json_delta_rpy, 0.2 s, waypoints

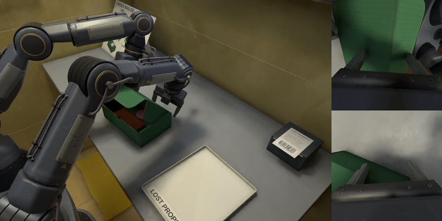R 621 -70 47, 1 35 -94, 32 -89 -33, 90. L 496 -2 173, -42 1 -91, -91 1 42, 96. Base. Camera 131 -570 623, 54 54 -65, 70 -71 -1

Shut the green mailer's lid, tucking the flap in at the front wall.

{"right": {"position": {"x": -0.8, "y": -0.6, "z": -1.3}, "rotation": {"roll": -0.2, "pitch": 0.1, "yaw": 0.2}}, "left": {"position": {"x": 0.2, "y": 0.0, "z": -0.3}}}
